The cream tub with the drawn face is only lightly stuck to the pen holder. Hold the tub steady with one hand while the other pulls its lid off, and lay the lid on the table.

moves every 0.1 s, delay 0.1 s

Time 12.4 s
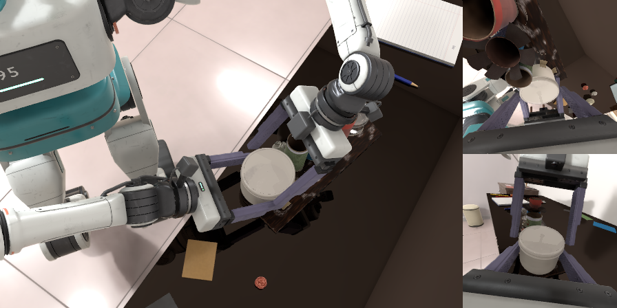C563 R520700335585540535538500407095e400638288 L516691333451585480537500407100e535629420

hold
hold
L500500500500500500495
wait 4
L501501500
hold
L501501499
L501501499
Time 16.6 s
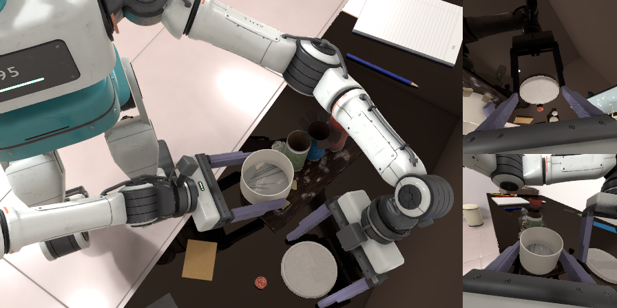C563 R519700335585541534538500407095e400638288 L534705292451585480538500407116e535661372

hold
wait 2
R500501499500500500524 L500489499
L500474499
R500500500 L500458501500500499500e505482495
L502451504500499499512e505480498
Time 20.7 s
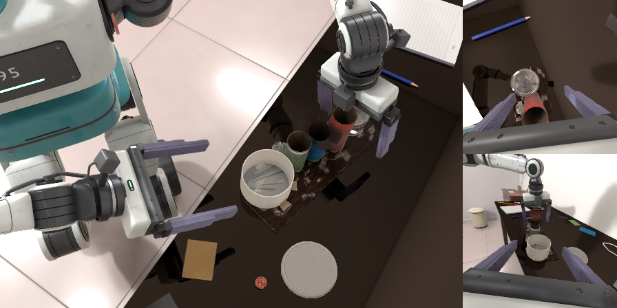C563 R495675325585541534538500407119e375614278 L561700358518598493566483427128e527624434

L501515501500499500500
L509507504500498500500
L519503507500497500500
R501501501 L529503510500496499500
L536503513499495499500
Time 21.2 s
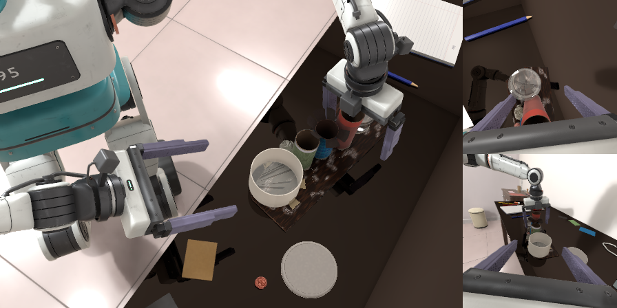C563 R495675325585541534538500407119e375614279 L568702361517598495570484430128e528624433

L539503514499495499500e502505498
L539503514500495498500
L535503512500495498500
L530502511499495498500
L519502506
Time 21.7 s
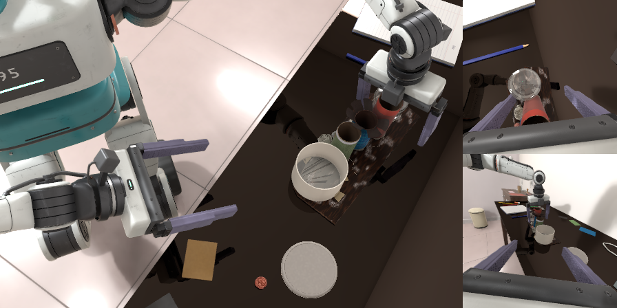C563 R495675325585541534538500407119e375613279 L587702368517598496576484438128e530627430

hold
hold
hold
L502492500
L501480501
L498465502
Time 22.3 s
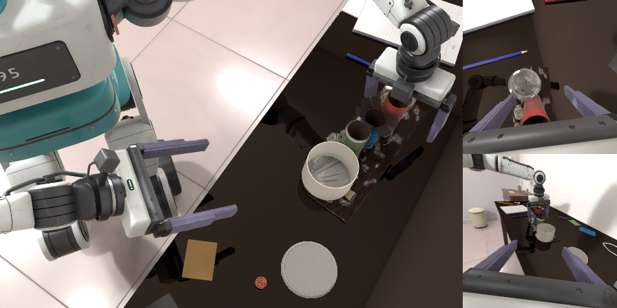C563 R495675325585541534538500407119e375614279 L588700368518598496576484438128e530627431

L496457503
L495455504
L495458504
L496466504
L497477502
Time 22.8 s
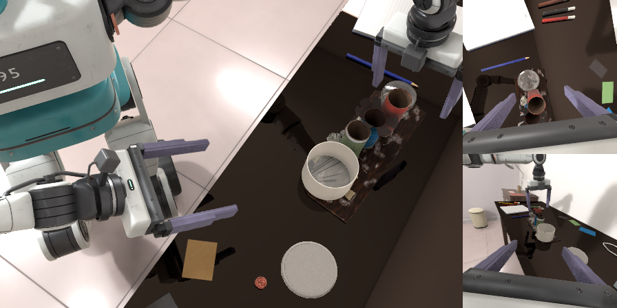C563 R495675325585541534538500407119e375614279 L585677370519598496576482437128e529625432

L499488501
hold
hold
hold
hold
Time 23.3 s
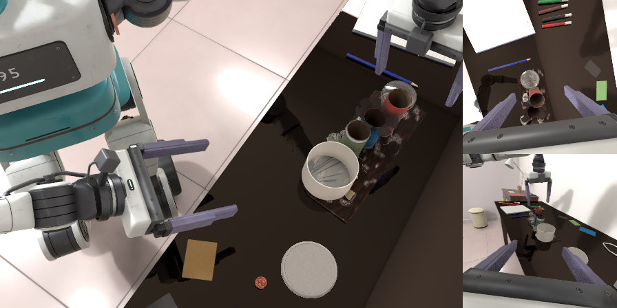C563 R495675325585541534538500407119e375614279 L585673371519598496576483438128e529625432

hold
hold
hold
hold
hold
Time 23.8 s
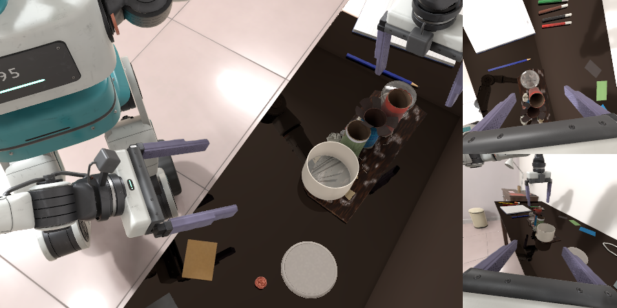C563 R495675325585541534538500407119e375614279 L585673371519598496576483438128e529625432

done
